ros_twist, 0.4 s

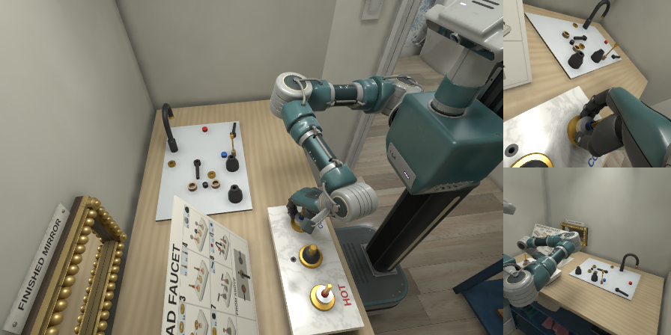R 398 92 82, 3 0 -100, 45 -89 1, 26, tips 17 27 124, 24 66 125, 7 71 125, -10 43 56, -22 42 51. Base. Camera 566 456 717, -7 -67 -74, -99 12 -2

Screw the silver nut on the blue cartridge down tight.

twist: {linear: {x: -0.002, y: 0.002, z: -0.001}, angular: {x: 0.00, y: 0.01, z: -0.16}}
gripper: {position: 0.011}
thumb: {thumb_x: 0.000, thumb_y: 0.000, thumb_z: 0.000}
index: {index_x: 0.000, index_y: 0.000, index_z: 0.000}
middle: {middle_x: 0.000, middle_y: 0.000, middle_z: 0.000}
ring: {ring_x: 0.000, ring_y: 0.000, ring_z: 0.000}
little: {little_x: 0.000, little_y: 0.000, little_z: 0.000}
cmd_vel: {linear: {x: 0.000, y: 0.000}, angular: {z: 0.000}}
